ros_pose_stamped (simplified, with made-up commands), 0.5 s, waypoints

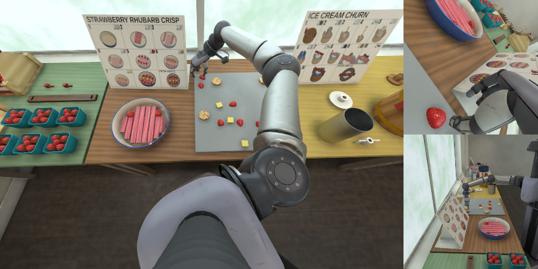R 582 -245 85, 1 0 -100, 27 96 0, 24, tips 13 14 105, 13 64 105, 6 37 63, -8 34 55. Base. Head -26 67. Camera 103 -28 580, 35 -17 -92, -44 -90 0
pose: {position: {x: 0.5823, y: -0.2452, z: 0.0854}, orientation: {x: 0.135, y: 0.991, z: 0.001, w: 0.003}}
gripper: {position: 0.0235}
thumb: {thumb_x: 0.0131, thumb_y: 0.0142, thumb_z: 0.1048}
index: {index_x: 0.0126, index_y: 0.0637, index_z: 0.1054}
middle: {middle_x: 0.0056, middle_y: 0.0369, middle_z: 0.0626}
ring: {ring_x: -0.0084, ring_y: 0.0337, ring_z: 0.0551}
base: {forward: 0.0000, left: 0.0000, turn_left: 0.000}
head: {pan: -0.454, tilt: 1.169}

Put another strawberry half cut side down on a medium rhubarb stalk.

pose: {position: {x: 0.5837, y: -0.2563, z: 0.0532}, orientation: {x: 0.129, y: 0.992, z: 0.000, w: 0.003}}
gripper: {position: 0.0234}
thumb: {thumb_x: 0.0132, thumb_y: 0.0137, thumb_z: 0.1047}
index: {index_x: 0.0127, index_y: 0.0633, index_z: 0.1053}
middle: {middle_x: 0.0056, middle_y: 0.0369, middle_z: 0.0618}
ring: {ring_x: -0.0084, ring_y: 0.0337, ring_z: 0.0552}
base: {forward: -0.0001, left: -0.0001, turn_left: 0.000}
head: {pan: -0.454, tilt: 1.167}
